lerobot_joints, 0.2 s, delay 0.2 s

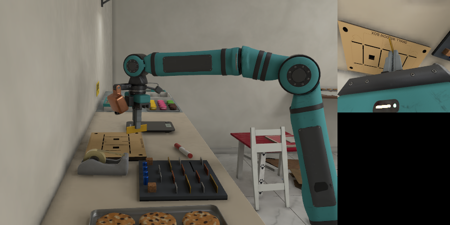R joints 45 10 85 1 85 -56, 558 -491 91, 1 1 -100, -20 98 0, 2. Base. Camera 999 682 404, -43 -88 -20, -90 43 3
{"j1.pos": 44.8, "j2.pos": 9.7, "j3.pos": 85.1, "j4.pos": 0.5, "j5.pos": 85.0, "j6.pos": -56.2, "grip.pos": 2, "forward.pos": 0.0, "left.pos": 0.0, "turn_left.pos": 0.0}

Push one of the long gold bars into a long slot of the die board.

{"j1.pos": 48.3, "j2.pos": 19.0, "j3.pos": 72.7, "j4.pos": 0.3, "j5.pos": 87.8, "j6.pos": -38.3, "grip.pos": 0, "forward.pos": -0.1, "left.pos": 0.2, "turn_left.pos": 0.0}
